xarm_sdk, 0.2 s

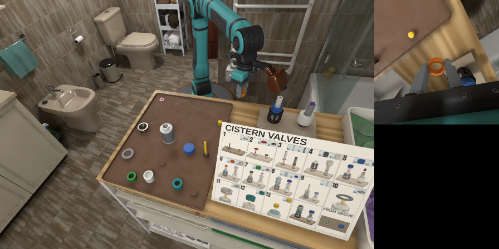R 675 73 175, 0 -1 -100, -64 77 0, 31. Base. Camera 1304 -191 737, -67 2 -74, 15 98 -11
arm.set_servo_cartesian([674.6, 72.8, 174.8, -179.8, -0.4, -140.4])
arm.set_gripper_position(238)
base.move(0.0, 0.0, 0.0)

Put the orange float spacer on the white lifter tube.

arm.set_servo_cartesian([698.8, 135.4, 181.2, -180.1, -0.1, -140.4])
arm.set_gripper_position(157)
base.move(0.1, 0.1, 0.0)
